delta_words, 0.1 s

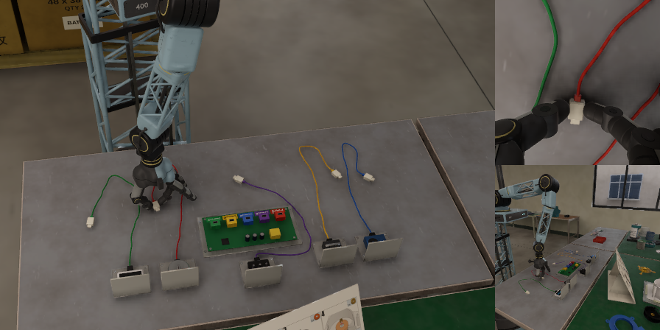R -208 1546 1253, 0 100 -2, 89 1 45, 15, tips 0 -22 175, 30 102 173, 0 17 176, -30 107 171. Camera 1569, 3 74 67, 100 -4 0

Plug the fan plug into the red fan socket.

R up 3 tipaway 0 close 15t500505499i500495502m500494498r500500500
